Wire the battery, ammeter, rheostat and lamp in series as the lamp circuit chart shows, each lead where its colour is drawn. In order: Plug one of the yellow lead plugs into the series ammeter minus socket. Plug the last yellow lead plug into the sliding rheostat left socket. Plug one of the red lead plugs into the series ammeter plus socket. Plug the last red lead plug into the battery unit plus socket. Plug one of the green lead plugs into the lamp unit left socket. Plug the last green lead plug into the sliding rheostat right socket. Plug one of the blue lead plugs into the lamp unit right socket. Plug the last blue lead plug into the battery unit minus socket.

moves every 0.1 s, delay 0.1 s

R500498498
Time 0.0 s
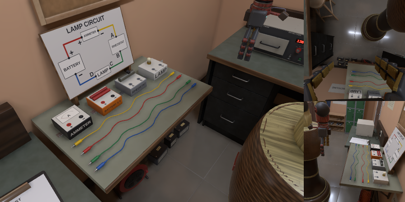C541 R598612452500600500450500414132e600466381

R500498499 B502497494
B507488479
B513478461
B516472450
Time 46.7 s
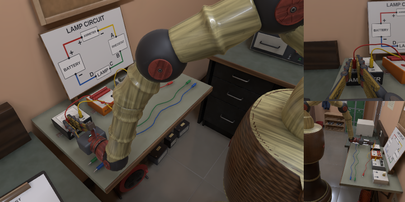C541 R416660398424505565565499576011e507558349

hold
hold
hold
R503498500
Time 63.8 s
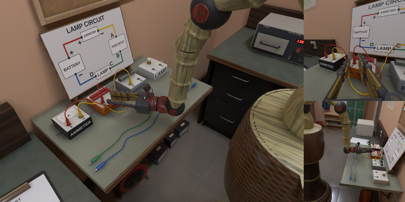C541 R458656431404510527527497596028e540549397

R541469508506493481500
R545467516507491478500
R548470521508489476500
R550474527508488475500
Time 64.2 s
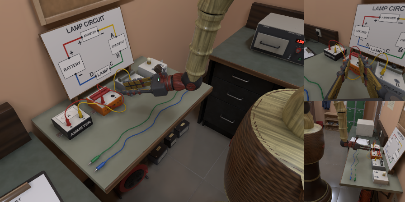C541 R475644435408534519514482597028e554523400

R551479531508488474500
R551483534508487474500
R552486535507487474500
R553490537507487473500
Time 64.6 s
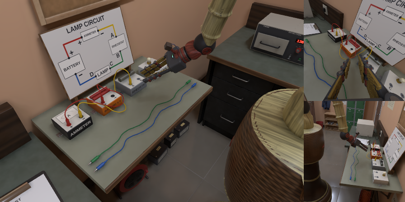C541 R494637446421560511492471595028e569500402

R552493538507487474500
R550497538506486475500
R548500537505487475500
R547504537505487476500
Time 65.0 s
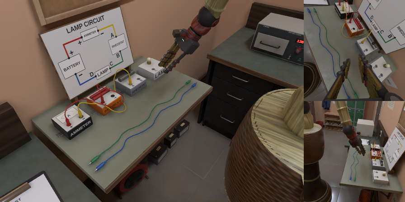C541 R518635463448585504460472587028e575488407

R545508536505487476500
R544515535505486476500
R542523533504486476500
R537530529504487477500
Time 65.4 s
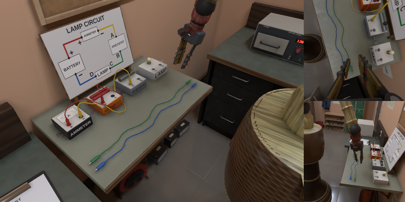C541 R536640478478597502437484576028e575487416

R528535523504489480500
R518534515503492485500
R510529508502495490500
R505519503502497495500
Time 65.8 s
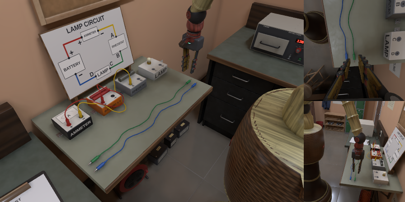C541 R546653486500600503425498566028e570499426

R502510500
R500503500
hold
R500499499
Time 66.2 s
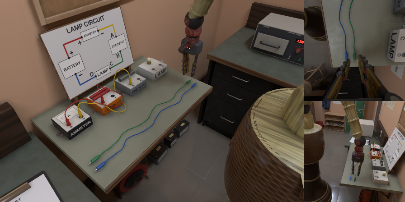C541 R548659487504600505423500564028e568503428

hold
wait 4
R499498497
hold
hold
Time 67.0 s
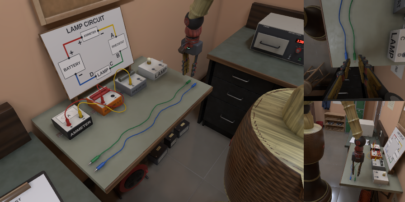C541 R548659487504600505423500564028e568504428

hold
hold
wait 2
R499503499500500499493
R499509499
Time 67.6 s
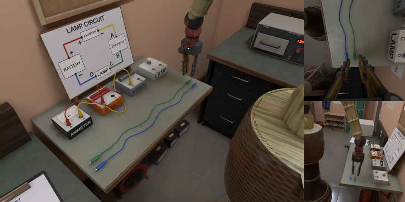C541 R547659487504600505423500564028e568503428

R499515498
R500519498501501500500
R500520499
R500520498
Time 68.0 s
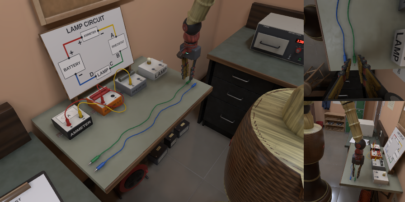C541 R547667487505600505424501565021e566508430

R500515498
R500510498
R500505499
R500502498
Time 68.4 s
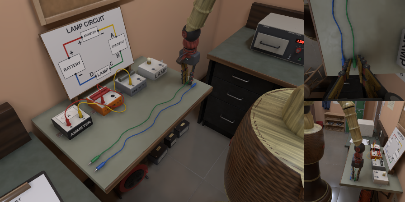C541 R547673487505600505424500565021e565514432

R501501498
hold
hold
R501501498500500499479
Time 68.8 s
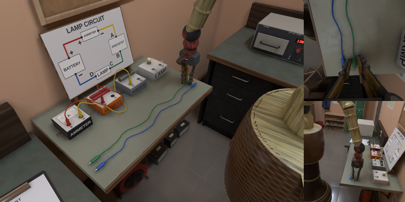C541 R547673487505600506424500565021e565515432

hold
hold
hold
hold
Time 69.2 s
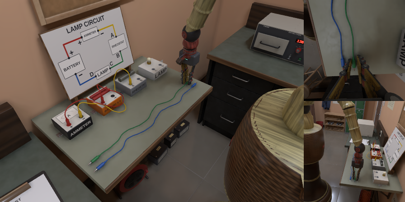C541 R547673487505600506424500565014e565515432

hold
hold
hold
hold
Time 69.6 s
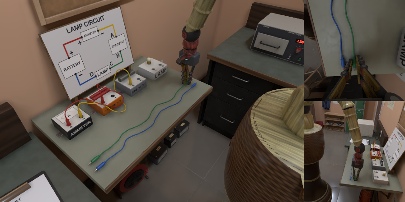C541 R547674487505600506424500565011e565515432

hold
R501497497
R501492497499500500500
R499483499500502504500
R497475499500505508500
R494469500499510514500
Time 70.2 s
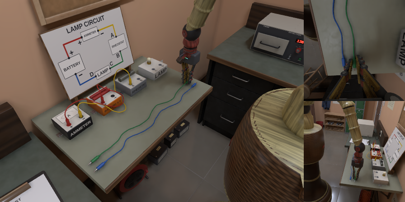C541 R547671487503600505425499566011e566512431

R492468500498514519500
R488470503498516523500
R486475503498516525500
R483477505498517526500
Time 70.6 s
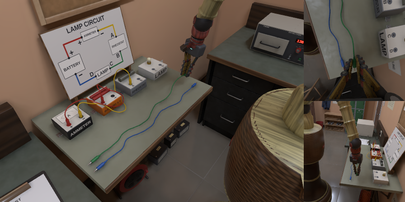C541 R543659487480598505440484578011e575503429

R479478505498519529500
R475478506498521531500
R473480508498522533500
R471481510498522533500
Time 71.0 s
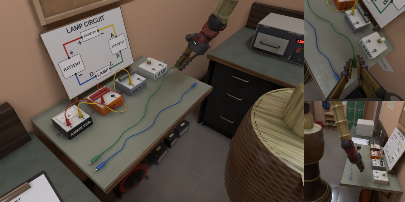C541 R535651489447584512472469591011e584504426

R469485510499523533500
R469487511499523533500
R469492510499523533500
R470495511499523533500
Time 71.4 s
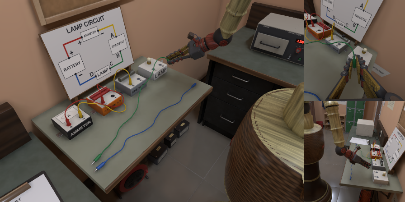C541 R522645494421554531516470594011e586514426

R470500511498523532500
R472505510499521529500
R476511508499517524500
R482514506500513517500
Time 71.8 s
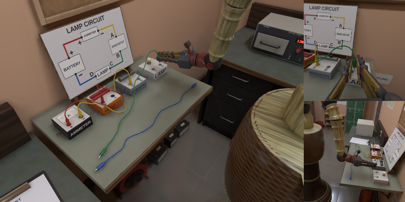C541 R509645499419519555554489584011e576533427

R489514504500507510500
R495512501500504505500
R498507499
R500503498
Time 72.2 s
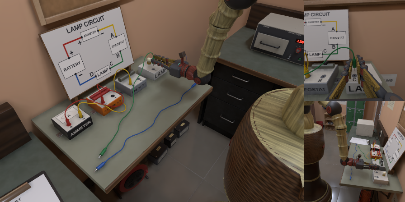C541 R504651502424506564564499577011e569547427

hold
hold
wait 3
R500498499
hold
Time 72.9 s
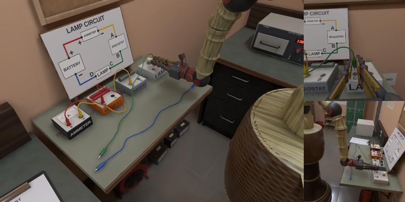C541 R504653501424506565565499576011e568549427

hold
R500500498
R500502498
R500504498
R500504499
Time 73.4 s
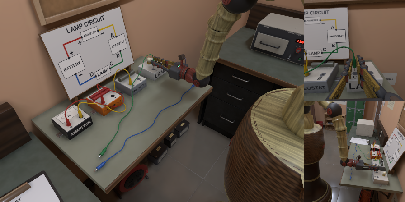C541 R504653501424506565565499576011e568549427

R500504498
R500503498
R500503498
R500503499
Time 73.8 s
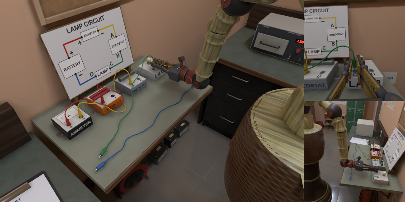C541 R504656501424506565565499576011e568552427

R500503499
R500502499
R500501498
hold
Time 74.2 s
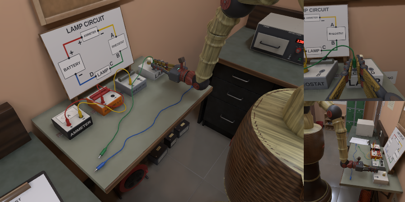C541 R504657501424506565565499576011e568553427

hold
R500501498
R500503498499500499500
R500506498
R501507497499500499500
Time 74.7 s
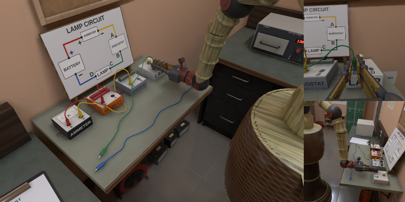C541 R504658501424506565565499576011e568554427

R501507496
R502509496498500498500
R502510496
R502511495
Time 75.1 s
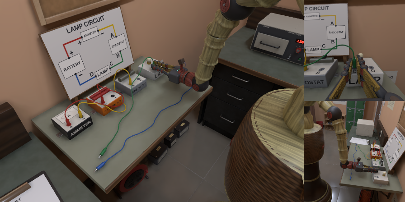C541 R504659501424505565565499576011e568556428

hold
hold
R501505496
R501502497499500499500
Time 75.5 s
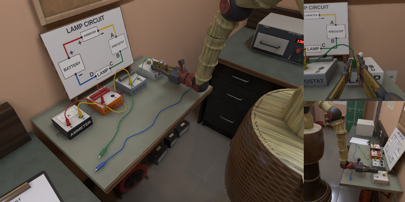C541 R504660501424505565565499576011e568557428

R500500498
R500498498500500500500
R500497498
hold
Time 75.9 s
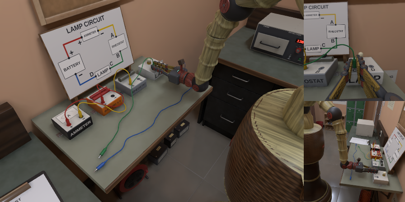C541 R504660501424506565565499576011e568556428

hold
hold
R500497498500499500513
hold
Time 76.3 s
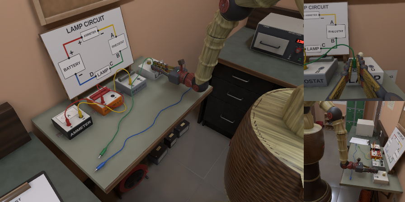C541 R504660501424506565565499576011e568556428

R500498498
hold
hold
hold
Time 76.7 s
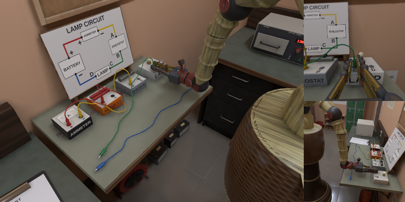C541 R504660501424506564564499577017e568556428

hold
hold
R501498499500500500504
hold
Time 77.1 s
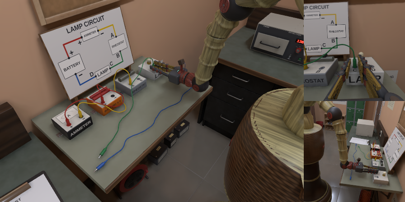C541 R504660501424506564564499577025e568556428

hold
R503497496
R507497493
R513495488501500499500
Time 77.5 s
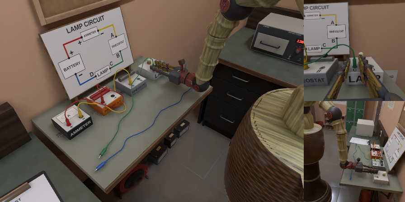C541 R504660500424506564564499577028e569556428

R518492482503499497500
R519485475507496491500
R516479470513492484500
R509472465521486476500
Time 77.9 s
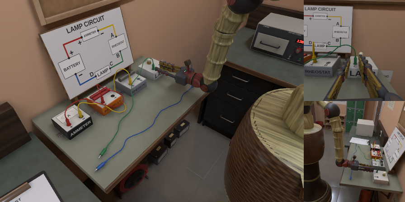C541 R512656493422509562561488578028e573550427

R500470460528481469500
R491470456533478465500
R484474452535475465500
R479478449535472466500
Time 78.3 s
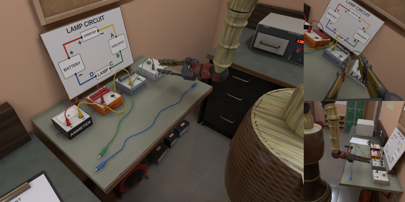C541 R511645476415523547523436573028e578530421

R477481449535470467500
R475484449535468469500
R474486449535466471500
R473488448535464472500
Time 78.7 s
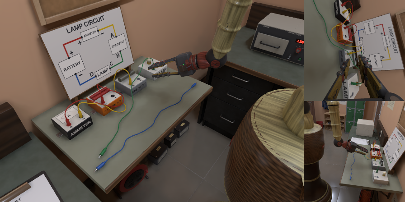C541 R501638455415544528464411529028e575510408

R473490449534463474500
R472492449533461476500
R472494449532459477500
R471495450530457478500
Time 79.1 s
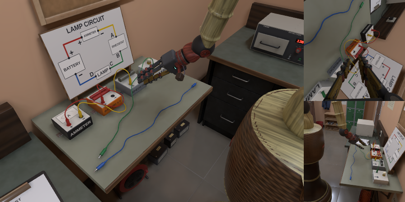C541 R490635434424564512437433461028e569497392

R471497451528455479500
R471498452527454481500
R471500452525453482500
R471502454522453484500
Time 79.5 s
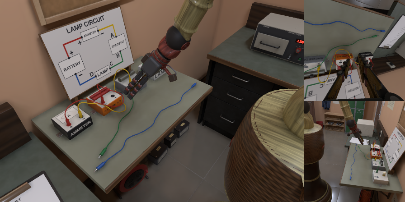C541 R478635414443582499467476409028e561489380

R472504456519454485500
R475507460516456486500
R477508463513458488500
R478511464511458489500
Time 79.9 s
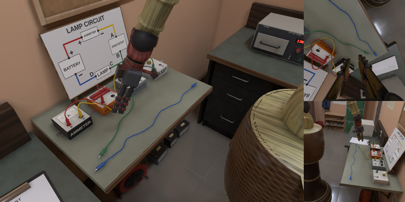C541 R466638396465594493528503404028e542484375

R477516462510455488500
R478523463509453487500
R482530470507458488500
R487533478505467491500
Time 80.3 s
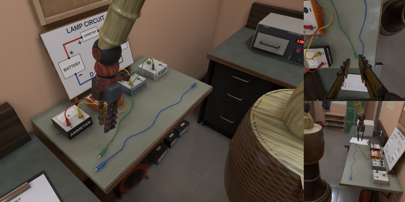C541 R456646381489599492581504441028e524490369

R493529487503479495500
R498522493501488498500
R500512498
R501505499
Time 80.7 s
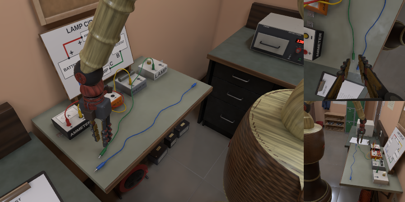C541 R453658376499600494594499466028e514502365

hold
R501499500
hold
hold
hold
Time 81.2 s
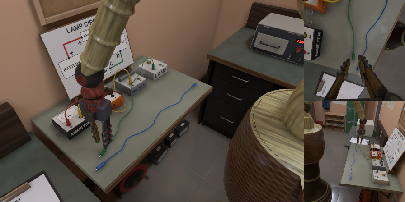C541 R453659376498600493594499466028e513504365

hold
hold
R502498501
R503498501
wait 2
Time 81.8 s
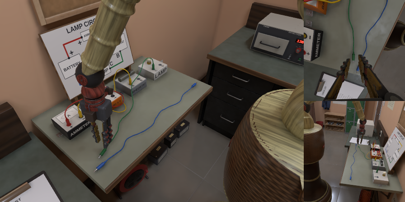C541 R453659376498600493594499466028e513504365

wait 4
R501503501500502500493
R500508501500503501500
R500515502500504501500
R499518502500505501500
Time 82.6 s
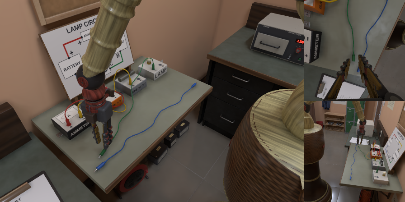C541 R453662376498600493593500464028e512505365

R500521501
R501519500
R502515500
R501509500
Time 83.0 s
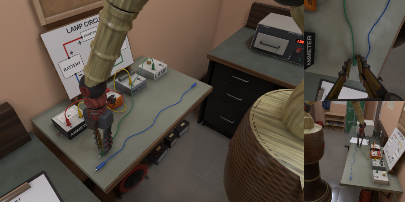C541 R452670377497600493592500460021e509512366

R502505500
R502503500
hold
R501501500500500500479
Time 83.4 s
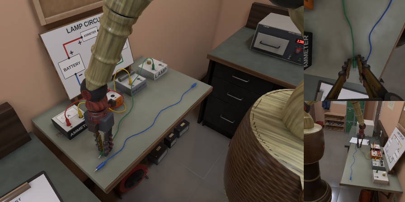C541 R452673377497600494592500460021e508515367

hold
hold
hold
hold
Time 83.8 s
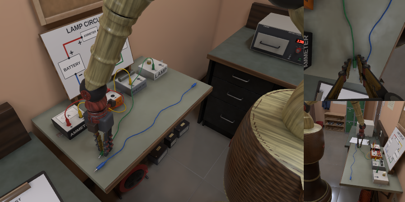C541 R452673377498600494592500460021e508515367

hold
hold
hold
hold
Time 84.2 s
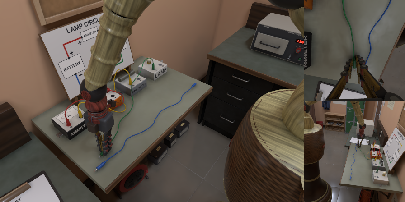C541 R452674377498600494592500460011e508515367

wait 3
R501497501
R501492501
R502482502501500500500
R504470504503499500500
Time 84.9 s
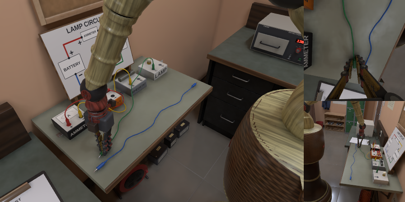C541 R452673377497600494592500460011e508514367

R507459510508497500500
R509453518513494500500
R512452527518492500500
R516456535522491500500
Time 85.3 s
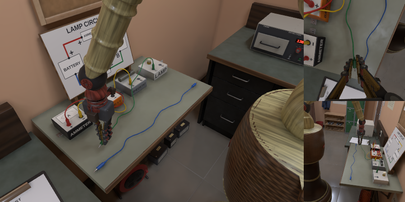C541 R454658381496600504593505464011e514501364

R518462542525491500500e516479490
R519466546526491500500e513485492
R520471550526490499500
R522475554527490500500
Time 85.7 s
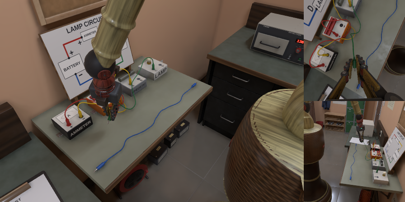C541 R461642397493594534597514480011e523490360

R523478557528490500500
R523481559528489501500
R523486560528489501500
R523490560528489501500
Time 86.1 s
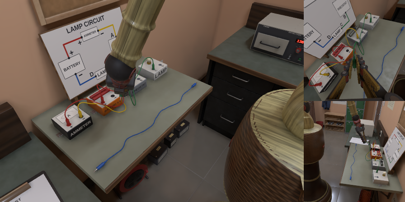C541 R470633421486575565598518501011e530490362

R521494560528489501500
R520498560528489501500
R518504559528489501500
R517510558528488501500
